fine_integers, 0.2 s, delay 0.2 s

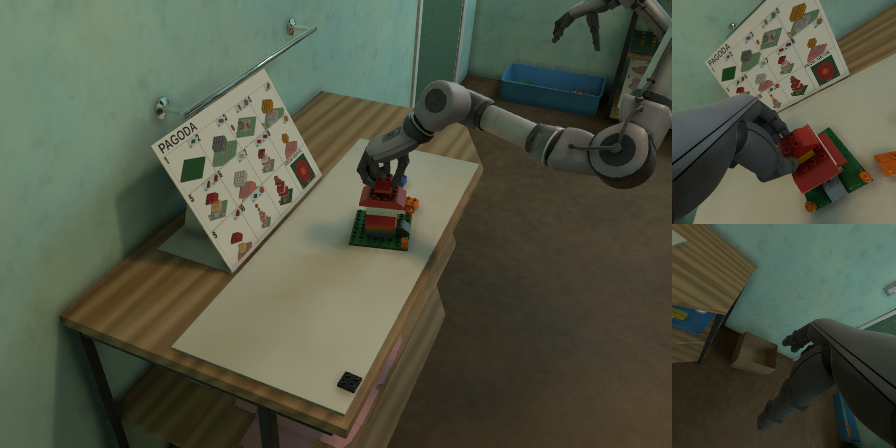R 401 -303 992, 1 -10 -100, 100 1 1, 96, tips 15 -12 123, 26 105 124, 5 106 125, -16 106 122, -40 102 103. L 461 513 906, 1 1 -100, -88 -48 -1, 27, tips 15 -27 124, 22 -69 125, 5 -69 125, -12 -43 56, -28 -40 50. Base. Camera -153 1403 1583, 52 -62 -59, -77 -64 0
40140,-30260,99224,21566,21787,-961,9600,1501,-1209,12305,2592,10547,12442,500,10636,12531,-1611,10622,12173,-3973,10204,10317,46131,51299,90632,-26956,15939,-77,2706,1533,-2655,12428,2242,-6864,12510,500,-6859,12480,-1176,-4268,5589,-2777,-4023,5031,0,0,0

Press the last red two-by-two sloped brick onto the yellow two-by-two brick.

40085,-30319,99254,21563,21785,-970,9600,1499,-1201,12307,2592,10539,12445,500,10631,12533,-1610,10615,12175,-3972,10200,10320,46081,51278,90709,-27051,16004,-364,3088,1536,-2465,12423,2249,-7044,12520,500,-7112,12483,-1165,-4273,5581,-2736,-3949,5083,-4,4,1
